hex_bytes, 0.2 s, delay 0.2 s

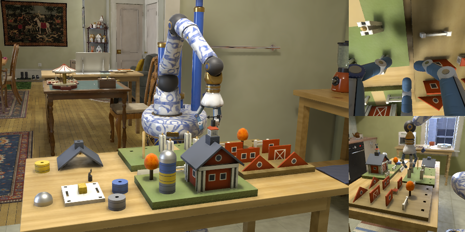R 159 372 1539, -1 100 1, 96 1 -27, 40, tips 0 -38 147, 19 11 147, -20 12 147. Base. Camera 488, 0 21 98, 100 -2 0

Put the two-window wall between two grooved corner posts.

7DA92682A7F781B9A8B76800800800800800800800800800800800800
